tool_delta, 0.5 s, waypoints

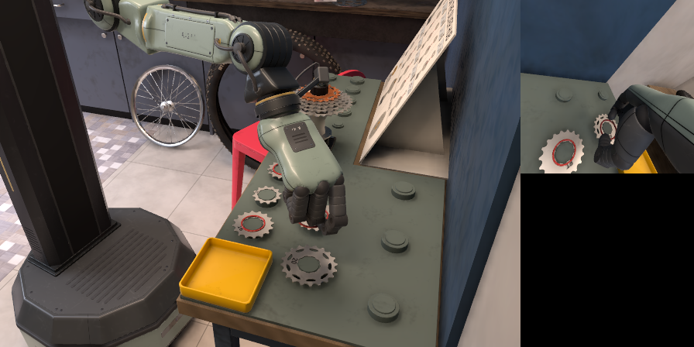R 65 466 541, 0 100 -1, 43 -1 -90, 20, tips 22 29 129, 23 83 130, 8 53 78, -14 51 69. Camera 530, -1 57 82, 100 3 0

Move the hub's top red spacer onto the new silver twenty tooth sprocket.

R478533540499500500496t500502499i501497498m500500501r500500500
